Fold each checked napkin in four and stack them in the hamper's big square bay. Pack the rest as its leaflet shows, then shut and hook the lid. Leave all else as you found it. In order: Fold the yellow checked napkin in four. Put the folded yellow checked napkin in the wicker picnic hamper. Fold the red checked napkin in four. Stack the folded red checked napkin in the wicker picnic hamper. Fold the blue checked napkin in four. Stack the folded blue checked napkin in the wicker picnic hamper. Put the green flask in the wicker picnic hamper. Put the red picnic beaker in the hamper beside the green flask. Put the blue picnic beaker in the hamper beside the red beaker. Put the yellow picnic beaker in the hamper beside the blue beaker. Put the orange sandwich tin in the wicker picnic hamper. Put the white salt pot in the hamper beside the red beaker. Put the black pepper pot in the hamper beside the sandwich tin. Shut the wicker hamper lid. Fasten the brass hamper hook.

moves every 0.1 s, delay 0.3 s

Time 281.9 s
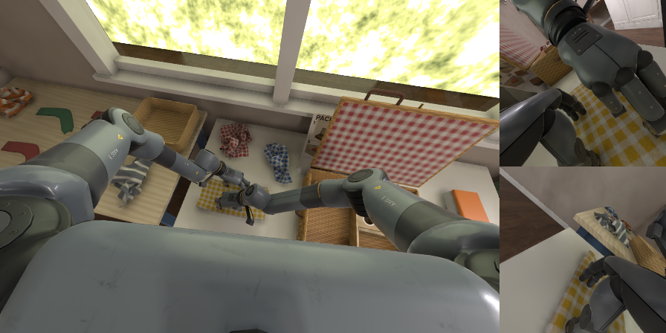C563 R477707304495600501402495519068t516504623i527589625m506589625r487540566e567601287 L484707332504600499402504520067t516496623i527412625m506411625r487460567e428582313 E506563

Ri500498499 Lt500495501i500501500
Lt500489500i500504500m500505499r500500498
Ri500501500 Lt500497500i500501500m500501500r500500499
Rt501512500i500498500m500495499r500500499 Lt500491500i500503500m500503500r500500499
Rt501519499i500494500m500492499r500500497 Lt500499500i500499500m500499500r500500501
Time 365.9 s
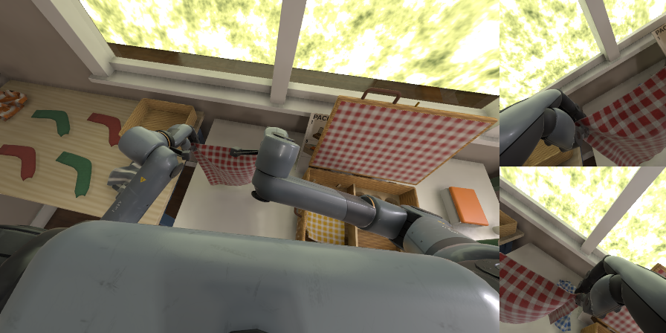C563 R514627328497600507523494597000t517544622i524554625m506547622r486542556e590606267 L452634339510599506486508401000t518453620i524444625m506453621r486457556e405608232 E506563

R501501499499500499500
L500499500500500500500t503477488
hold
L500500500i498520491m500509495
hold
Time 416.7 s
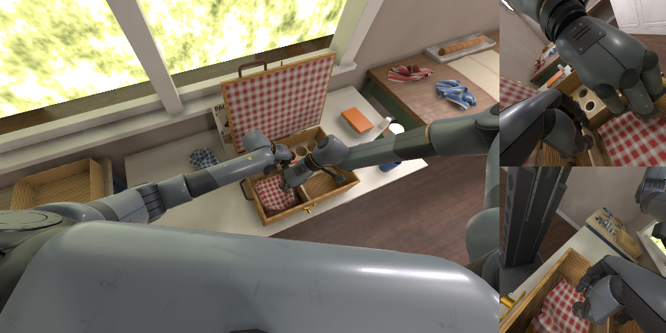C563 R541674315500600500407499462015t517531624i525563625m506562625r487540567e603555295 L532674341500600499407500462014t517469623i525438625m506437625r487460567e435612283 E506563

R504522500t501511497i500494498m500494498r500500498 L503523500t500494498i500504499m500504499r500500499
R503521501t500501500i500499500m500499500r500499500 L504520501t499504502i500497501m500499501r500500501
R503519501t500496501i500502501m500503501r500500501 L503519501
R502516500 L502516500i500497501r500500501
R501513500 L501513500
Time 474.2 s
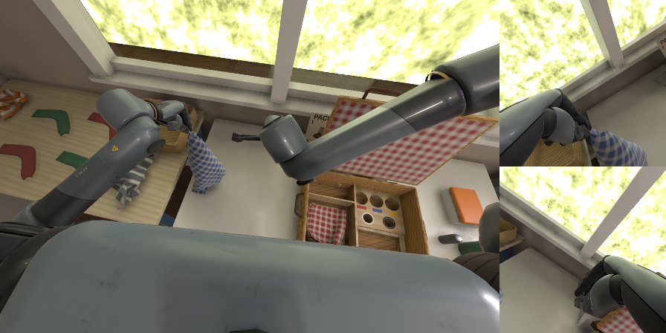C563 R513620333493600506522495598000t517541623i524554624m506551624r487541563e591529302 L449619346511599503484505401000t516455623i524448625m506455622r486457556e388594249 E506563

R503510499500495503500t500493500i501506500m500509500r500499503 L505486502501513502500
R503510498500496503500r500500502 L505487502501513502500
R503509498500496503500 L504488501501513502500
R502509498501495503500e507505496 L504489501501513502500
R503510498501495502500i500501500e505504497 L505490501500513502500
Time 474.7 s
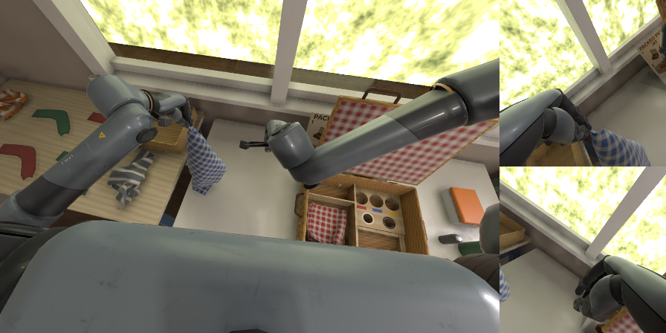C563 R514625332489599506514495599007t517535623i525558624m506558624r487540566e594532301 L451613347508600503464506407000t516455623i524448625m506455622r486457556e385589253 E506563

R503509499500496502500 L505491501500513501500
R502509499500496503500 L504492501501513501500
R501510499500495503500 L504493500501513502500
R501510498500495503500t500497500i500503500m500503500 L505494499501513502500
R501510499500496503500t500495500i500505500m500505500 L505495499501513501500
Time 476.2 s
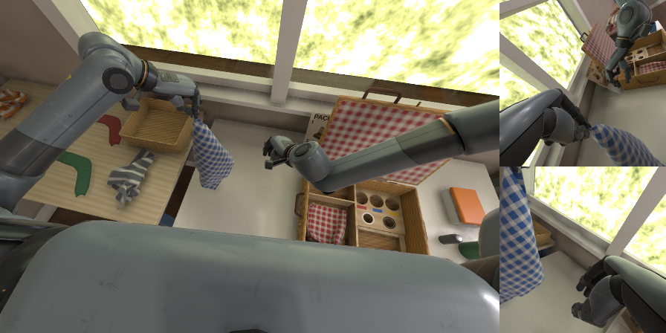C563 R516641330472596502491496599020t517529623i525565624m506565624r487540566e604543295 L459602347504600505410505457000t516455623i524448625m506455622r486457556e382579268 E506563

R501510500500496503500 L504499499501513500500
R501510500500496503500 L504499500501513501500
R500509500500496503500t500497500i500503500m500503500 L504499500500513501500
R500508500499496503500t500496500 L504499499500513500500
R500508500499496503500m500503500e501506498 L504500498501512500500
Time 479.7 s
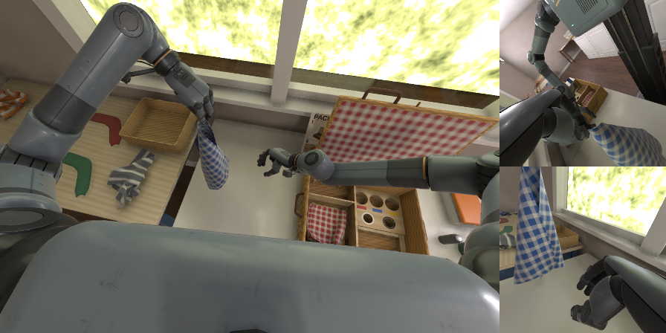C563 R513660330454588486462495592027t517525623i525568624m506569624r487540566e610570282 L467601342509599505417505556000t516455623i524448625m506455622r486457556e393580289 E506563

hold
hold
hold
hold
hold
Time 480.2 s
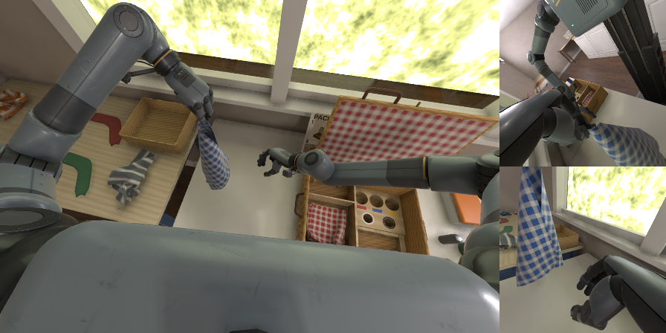C563 R513660330454588486462495592027t517525623i525568624m506569624r487540566e610570282 L467601342509599505417505556000t516455623i524448625m506455622r486457556e393580289 E506563

hold
hold
hold
hold
hold
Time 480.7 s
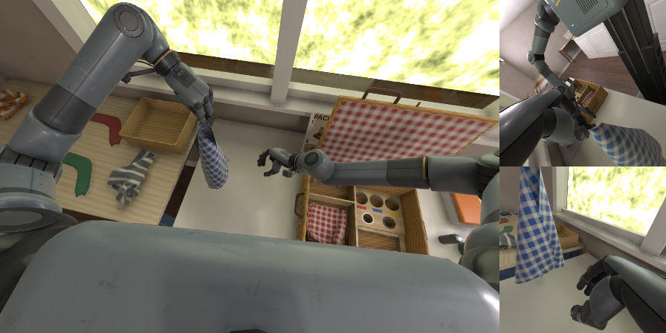C563 R513660330454588486462495592027t517525623i525568624m506569624r487540566e610570282 L467601342509599505417505556000t516455623i524448625m506455622r486457556e393580289 E506563

hold
hold
hold
R499500500t500501500
R496500500498497503500t500502500m500499500 L500498495500502500500
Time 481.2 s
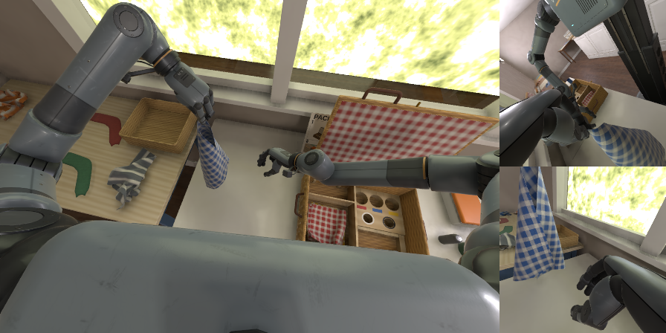C563 R513660330454588486462495592027t517525623i525568624m506569624r487540566e610570282 L467601342509599505417505556000t516455623i524448625m506455622r486457556e393580289 E506563

R492500501496495507500t500508499i500497500m500497499r500500499 L500496491500505500500
R492501501495494508500t500501500i500499500m500499500r500500501 L500494490500505500500
R492500501495494509500t500507498i500497499m500497499r500500499 L501494490500505500500
R492500501495494509500t500498500i500500501m500500501r500500501 L501495490500505500500
R491500501495494508500t500498501i500500501 L500496491500505500500
R490500501495494509500 L500496492500505500500
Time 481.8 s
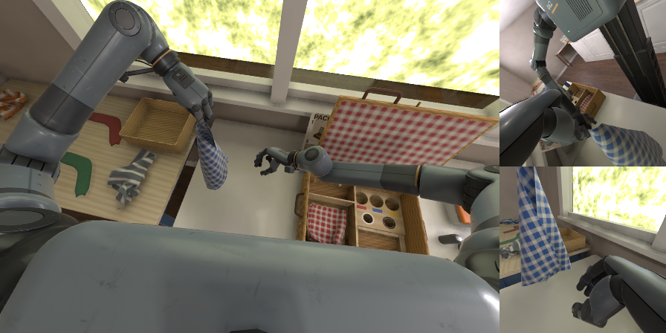C563 R510660330447582477456496589021t517529623i525567624m506567624r487540566e610578277 L467600339510599505421505560000t516455623i524448625m506455622r486457556e393579289 E506563

R490500502495494509500t500498501i500499500e487520496 L500496493499505500500
R490501501495495507500t500501500m500499500e487515500 L500496494499504500500
R490500501495496506500t500501500 L500497494500503500500
R489500501495497506500 L500497494500503500500
R489500501494497506500 L500497494500503500500
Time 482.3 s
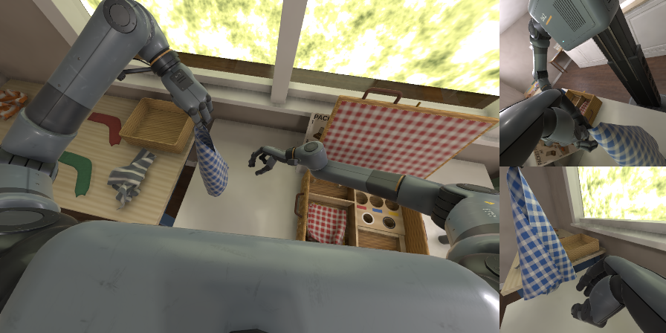C563 R505660330438569463446497584023t517527624i525566625m506567625r487540567e605590273 L467597334510599504427505568000t516455623i524448625m506455622r486457556e393579288 E506563

R489501501495496505500 L500497495500502500500e496493500
R488500501495496505500 L500497495500502500500e494489500
R488500501495497506500 L500497495500503500500e495490500
R488501501495497506500 L500498495500503500500e497491501
R488501501495496506500 L500498496500503500500
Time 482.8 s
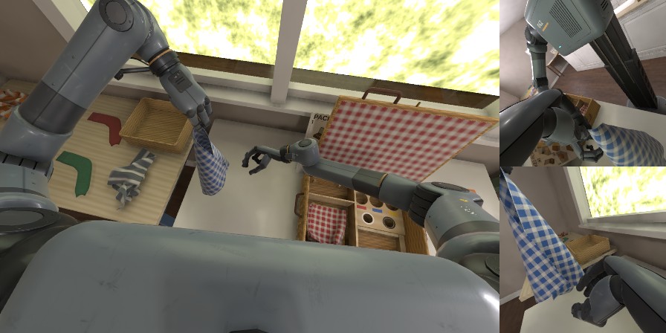C563 R498660331434558452440499580021t517528624i525566625m506566625r487540567e598594276 L467596331510599504430505571000t516455623i524448625m506455622r486457556e391577288 E506563

R489500501495496505500 L501498497
R493500500497498503500
L500500500500501500500
hold
R501500500
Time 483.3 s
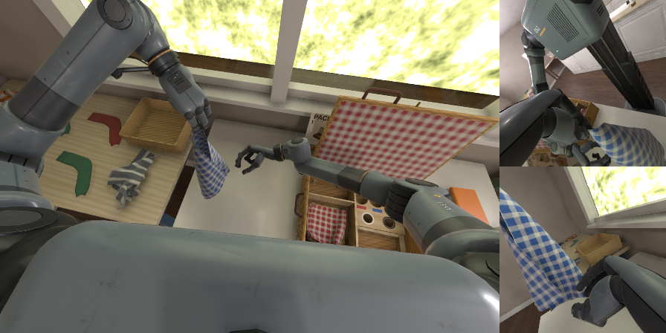C563 R492660331432546442435500576021t517528624i525566625m506566625r487540567e588598280 L467595329511599503433505574000t516455623i524448625m506455622r486457556e390574288 E506563

hold
hold
hold
hold
hold
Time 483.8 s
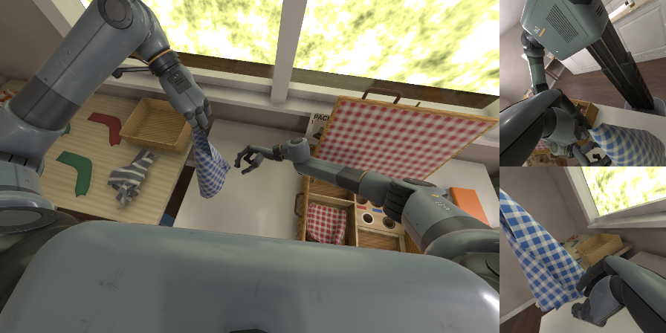C563 R492660331432545442435500576021t517528624i525566625m506566625r487540567e588599280 L467595329511599503434505575000t516455623i524448625m506455622r486457556e390574289 E506563

hold
hold
hold
hold
hold
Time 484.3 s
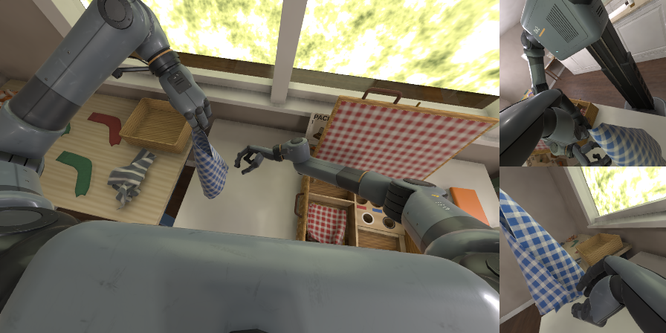C563 R492660331432545442435500576021t517528624i525566625m506566625r487540567e588599280 L467595329511599503434505575000t516455623i524448625m506455622r486457556e390574289 E506563

hold
hold
hold
hold
hold
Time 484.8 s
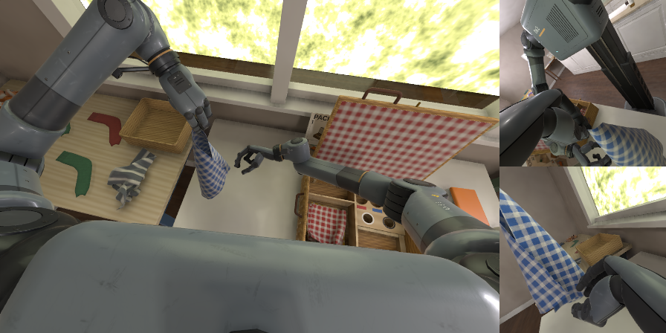C563 R492660331432545442435500576021t517528624i525566625m506566625r487540567e588599280 L467595329511599503434505575000t516455623i524448625m506455622r486457556e390574289 E506563

hold
hold
hold
hold
hold
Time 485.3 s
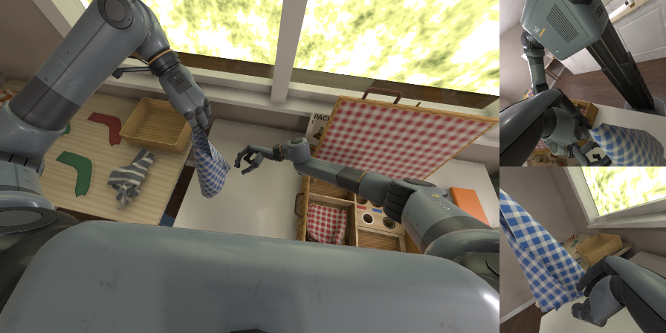C563 R492660331432545442435500576021t517528624i525566625m506566625r487540567e588599280 L467595329511599503434505575000t516455623i524448625m506455622r486457556e390574289 E506563

hold
R499500500
R493500500
R487500499
R485501498
R485501498
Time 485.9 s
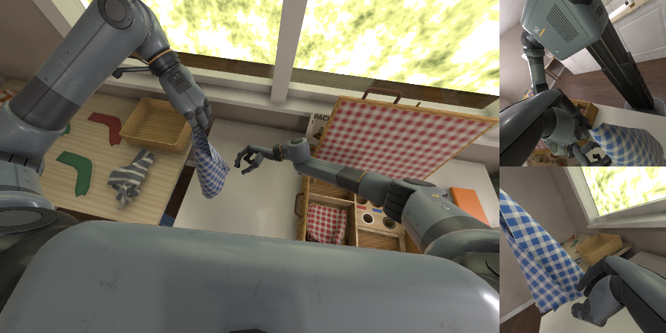C563 R492660331432545442435500576021t517528624i525566625m506566625r487540567e588599280 L467595329511599503434505575000t516455623i524448625m506455622r486457556e390574289 E506563

R487500497
R488500496
R489501494
R491501494
R492501494
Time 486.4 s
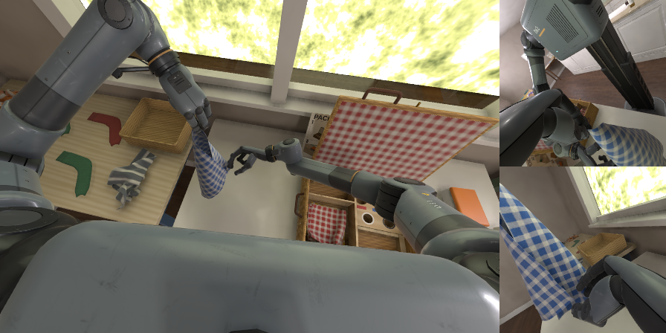C563 R484660330432545442435500576021t517528624i525566625m506566625r487540567e584600281 L467595329511599503434505575000t516455623i524448625m506455622r486457556e390574289 E506563

R492500493
R493500491
R494501491
R497501494
hold
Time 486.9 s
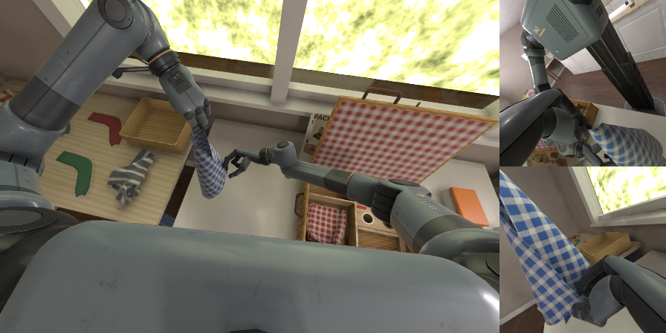C563 R479660327432545442435500576021t517528624i525566625m506566625r487540567e582601281 L467595329511599503434505575000t516455623i524448625m506455622r486457556e390574289 E506563

hold
hold
hold
hold
hold
hold
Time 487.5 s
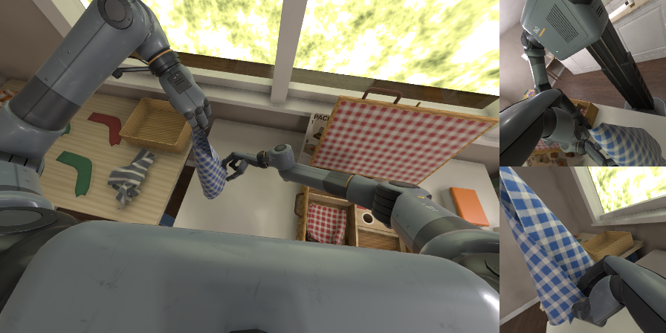C563 R477661324432545442435500576021t517528624i525566625m506566625r487540567e583602280 L467595329511599503434505575000t516455623i524448625m506455622r486457556e390574289 E506563

hold
R500500499t500501500i500497500m500498500
R501499498i500498500m500499500
Rt501509497i500494498m500495498r500500499
R501500499t500502500i500497500m500497500
Rt500502500i500497500m500498500
Rt500510497i500494498m500496498r500500498
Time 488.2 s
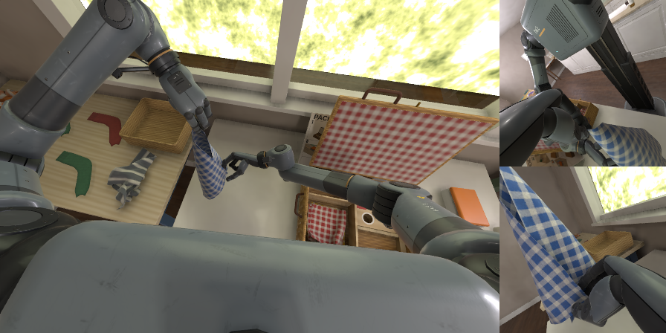C563 R478660324432545442435500576019t517529624i525564625m506565625r487540567e583602280 L467595329511599503434505575000t516455623i524448625m506455622r486457556e390574288 E506563

Rt499502500i500496500m500496500r500500501
Rt499501501i500497501r500500501
Rt500498502i500499501m500498501
Rt500501501i500495500m500496500
Rt500504500i500495499m500496500
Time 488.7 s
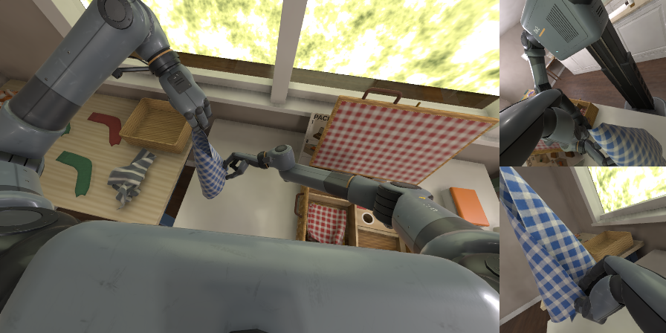C563 R478661324432545442435500576003t517538621i524557623m506559623r487540565e583602279 L467595329511599503434505575000t516455623i524448625m506455622r486457556e390574289 E506563

Rt500504500i500496500m500496500
Rt500505500i500496500m500496500
Rt500505500i500495499m500495500
Rt500506499m500495500
Rt501504499m500497500
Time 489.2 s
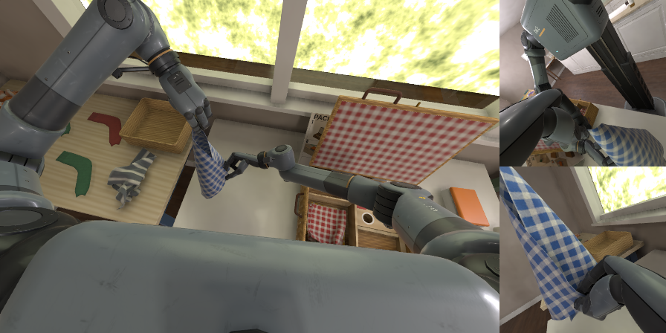C563 R478661324432545442435500576000t517538624i524553625m506554624r487540567e583602279 L467595329511599503434505575000t516455623i524448625m506455622r486457556e390574289 E506563

Rt503518494i499490497m500493496r500500498
Rt504531486i499483493m500488492r500500497
Rt506538480i498479490m500484489
Rm500485490r500500497
Rt507536481r500500497
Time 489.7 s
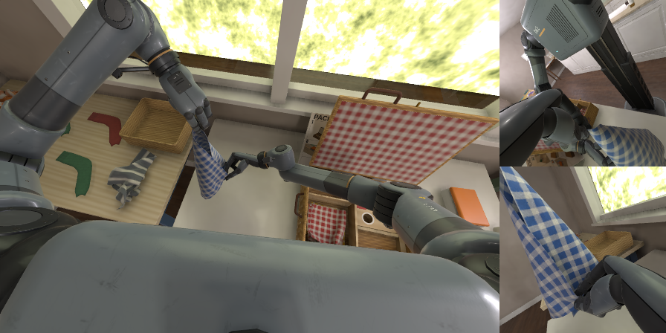C563 R478661324432545442435500576000t516538625i524552625m506551625r487540566e583602279 L467595329511599503434505575000t516455623i524448625m506455622r486457556e390574289 E506563

hold
Rr500500497
hold
Rr500501497
hold
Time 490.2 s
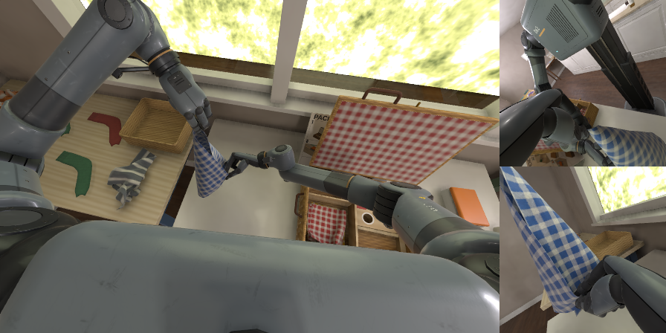C563 R478661324432545442435500576000t515540624i524550625m506550624r487540561e583602279 L467595329511599503434505575000t516455623i524448625m506455622r486457556e390574289 E506563

Rr500501498
Rr500501498
hold
Rr500501499
hold
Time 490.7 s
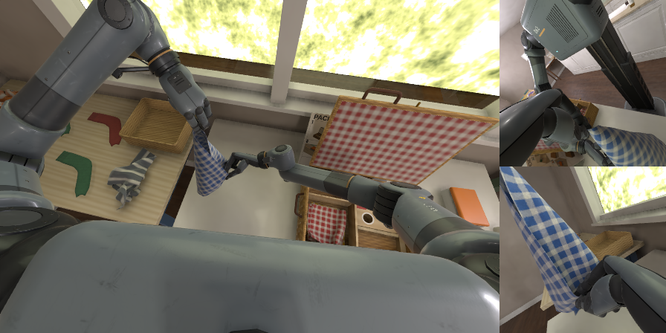C563 R478661324432545442435500576000t515540624i524550625m506550624r487542558e583602279 L467595329511599503434505575000t516455623i524448625m506455622r486457556e390574289 E506563

hold
hold
hold
hold
hold
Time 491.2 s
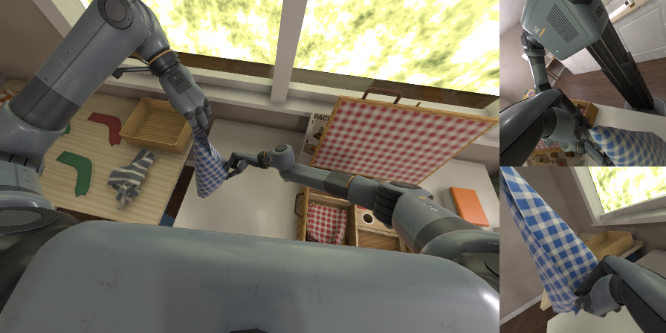C563 R478661324432545442435500576000t515540624i524550625m506550624r486543556e583602279 L467595329511599503434505575000t516455623i524448625m506455622r486457556e390574289 E506563

hold
hold
hold
hold
hold
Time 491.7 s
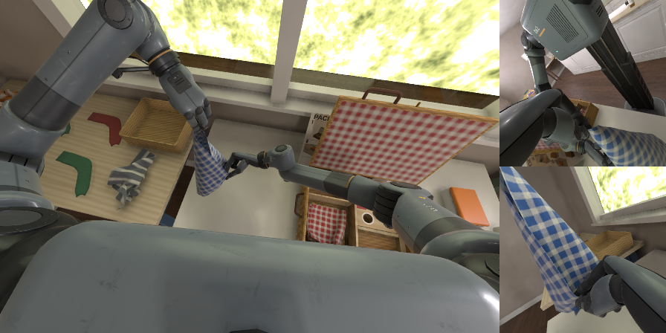C563 R478661324432545442435500576000t515540624i524550625m506550624r486543556e583602279 L467595329511599503434505575000t516455623i524448625m506455622r486457556e390574289 E506563

hold
hold
hold
hold
hold
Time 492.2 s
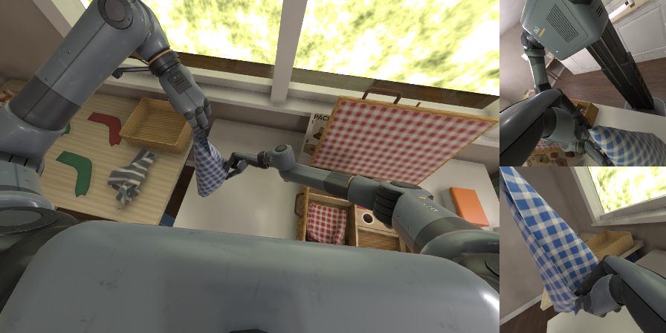C563 R478661324432545442435500576000t515540624i524550625m506550624r486543556e583602279 L467595329511599503434505575000t516455623i524448625m506455622r486457556e390574289 E506563

hold
R504497501501503498500 L497500504500493500500
R507495502502506496500 L495500508499486500500
R508493501503507495500 L494499509499484500500
R509493501504507496500 L494499509500484500500
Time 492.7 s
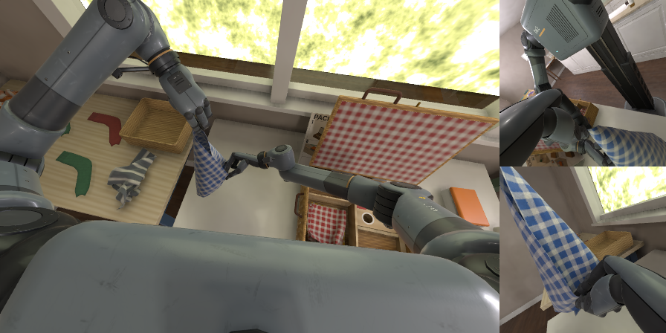C563 R478660324432546443435500576000t515540624i524550625m506550624r486543556e583602279 L467595329511599503433505574000t516455623i524448625m506455622r486457556e390574288 E506563

R509493502504507496500 L494500509500483500500
R509492502503507496500 L494501509500483501500
R509492502503507496500 L495500509500484501500
R510492502503507495500 L495500509500484500500
R510492502503506495500 L494500508500484500500
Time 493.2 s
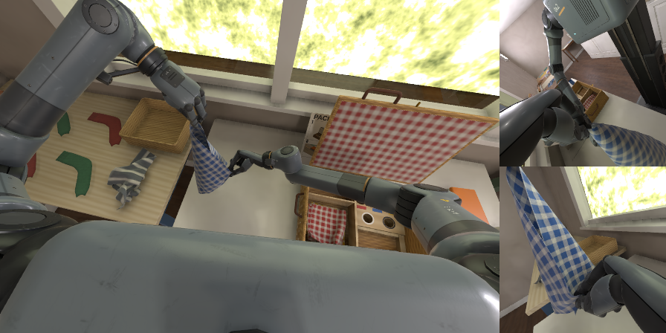C563 R483657325429555455446500584000t515540624i524550625m506550624r486543556e592598277 L464595335509599505413506549000t516455623i524448625m506455622r486457556e386573283 E506563

R510491501503506496500 L494500507500484500500
R510491501503507496500 L494501507500484500500
R510491501503507496500 L495501507500484500500
R510490501503506494500 L495501507500484500500e493492489
R510489501503506492500 L494503507500484500500e493493488
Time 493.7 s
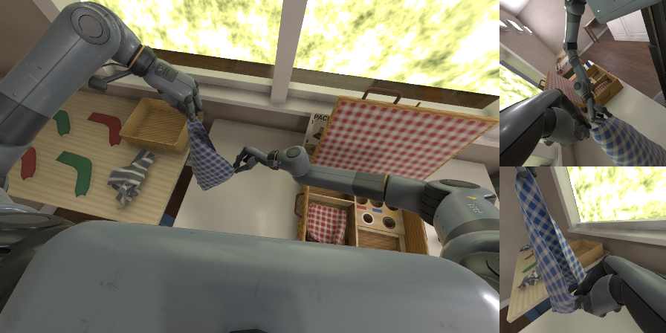C563 R488653327429563468458499591000t515540624i524550625m506549624r486543556e601591276 L460595340507600507402505520000t516455623i524448625m506455622r486457556e382571277 E506563

R512488502503507492500e508463519 L493505508499484500500
R513488503502507492500e506466515 L492506508499484500500
R513488502502507491500e504467514 L492507507500484500500
R513488501502507491500e502468513 L493509506500484500500
R513487501502506491500e501467512 L494511506500483500500
